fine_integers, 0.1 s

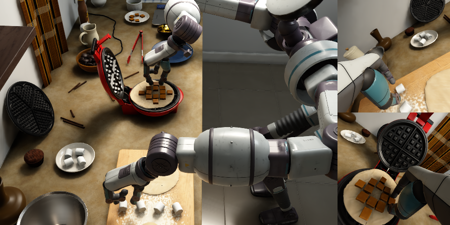R 678 19 83, 2 -1 -100, 100 -8 2, 8, tips 21 38 154, 24 78 155, 8 55 87. L 804 566 71, 0 0 -100, -100 6 0, 16, tips 21 -33 153, 23 -84 155, 9 -55 92. Camera 727 1212 999, -6 -74 -67, -100 9 0
67774,1900,8328,22985,21107,220,777,2112,3817,15358,2356,7786,15524,839,5483,8725,80374,56628,7126,-21498,22879,-12,1614,2113,-3257,15327,2286,-8355,15469,895,-5466,9246

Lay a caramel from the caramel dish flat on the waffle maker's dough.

67777,1920,8335,22980,21110,215,941,2112,3618,15359,2305,7986,15526,835,5473,8743,80378,56640,7116,-21499,22879,-13,1651,2105,-3271,15327,2234,-8362,15448,893,-5472,9262
